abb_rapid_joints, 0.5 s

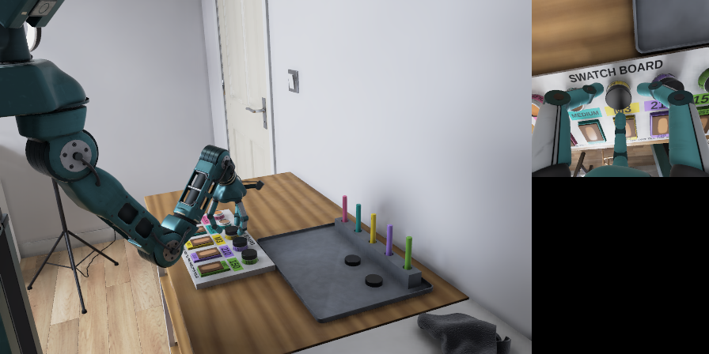R joints -29 28 110 14 -99 165, 467 247 52, 0 0 -100, -62 -78 0, 57, tips 0 -37 152, 32 18 152, -32 18 152. Torso joints 565. Base. Camera 170 -941 618, 31 89 -32, 94 -34 -6
MoveAbsJ [-29.1,27.6,109.8,14.4,-99.1,165.0], vmax, fine, tool0;
g_MoveTo 57.1;
Set_thumb [0.0,-37.2,152.0];
Set_index [31.9,18.4,151.8];
Set_middle [-31.5,18.2,152.2];
Set_torso [565.2];
Set_base [0.0,0.0,0.0];

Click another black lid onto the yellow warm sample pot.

MoveAbsJ [-29.3,27.1,109.6,14.3,-98.5,165.0], vmax, fine, tool0;
g_MoveTo 57.2;
Set_thumb [0.0,-36.7,152.4];
Set_index [32.8,19.2,152.6];
Set_middle [-31.4,17.8,153.0];
Set_base [0.1,0.0,0.0];
